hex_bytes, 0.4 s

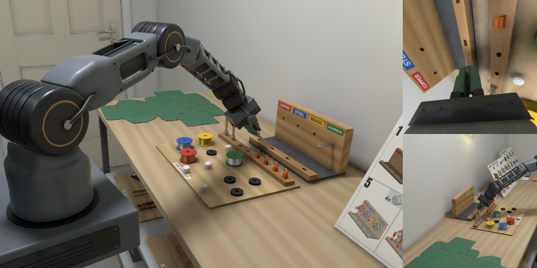R 178 426 1133, 55 81 21, -72 58 -37, 8. Base. Camera 1314, 1 37 93, 100 -2 0

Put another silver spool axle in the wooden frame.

87B77F856A338B64FBFFF800800800
